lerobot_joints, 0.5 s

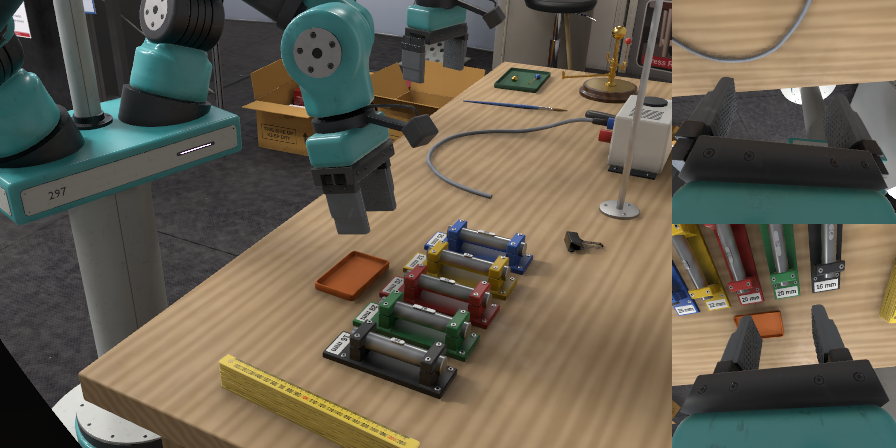R joints -17 55 72 -27 46 17, 798 -69 145, 25 7 -97, 27 -96 0, 55. L joints 1 24 111 -27 48 19, 563 341 182, 0 0 -100, 0 -100 0, 94. Camera 1302 -602 517, -64 61 -47, 70 72 -1
{"right_j1.pos": -17.2, "right_j2.pos": 55.1, "right_j3.pos": 72.3, "right_j4.pos": -27.2, "right_j5.pos": 46.3, "right_j6.pos": 16.9, "right_grip.pos": 59, "left_j1.pos": 0.6, "left_j2.pos": 24.5, "left_j3.pos": 111.0, "left_j4.pos": -27.4, "left_j5.pos": 47.7, "left_j6.pos": 18.5, "left_grip.pos": 100}

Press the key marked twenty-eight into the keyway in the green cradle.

{"right_j1.pos": -17.5, "right_j2.pos": 51.9, "right_j3.pos": 77.1, "right_j4.pos": -27.4, "right_j5.pos": 45.3, "right_j6.pos": 17.9, "right_grip.pos": 100, "left_j1.pos": 0.6, "left_j2.pos": 24.5, "left_j3.pos": 111.0, "left_j4.pos": -27.5, "left_j5.pos": 47.7, "left_j6.pos": 18.6, "left_grip.pos": 100}
